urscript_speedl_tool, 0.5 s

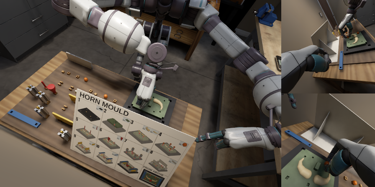R 90 608 353, -2 100 -4, -38 -4 -92, 3, tips 22 42 153, 24 74 155, 9 56 79. L 372 541 148, -14 99 0, 98 14 10, 0, tips 44 -96 117, 40 -136 150, 8 -50 80. Base. Camera 1494, 11 82 56, 99 -13 0

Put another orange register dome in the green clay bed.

speedl(in_tool([-0.002, 0.004, 0.012, 0.00, 0.00, 0.00]), a=5) # right
rq_move(255) # right
set_thumb([0.000, 0.000, 0.000]) # right
set_index([0.000, 0.000, 0.000]) # right
set_middle([0.000, 0.000, 0.000]) # right
speedl(in_tool([0.000, 0.000, 0.000, 0.00, 0.00, 0.00]), a=5) # left
rq_move(255) # left
set_thumb([0.000, 0.000, 0.000]) # left
set_index([0.000, 0.000, 0.000]) # left
set_middle([0.000, 0.000, 0.000]) # left
set_base([0.000, 0.000, 0.000])
